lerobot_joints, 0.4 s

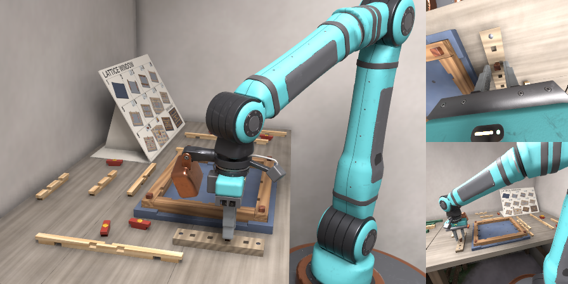R joints -47 -7 119 0 68 53, 401 368 843, 0 0 -100, 9 100 0, 28. Camera 398 1089 1264, 5 -95 -32, -100 -7 4
{"j1.pos": -47.3, "j2.pos": -6.7, "j3.pos": 119.1, "j4.pos": -0.1, "j5.pos": 67.5, "j6.pos": 52.5, "grip.pos": 25}

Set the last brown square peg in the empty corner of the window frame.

{"j1.pos": -47.3, "j2.pos": -6.5, "j3.pos": 119.6, "j4.pos": -0.1, "j5.pos": 66.9, "j6.pos": 52.5, "grip.pos": 25}
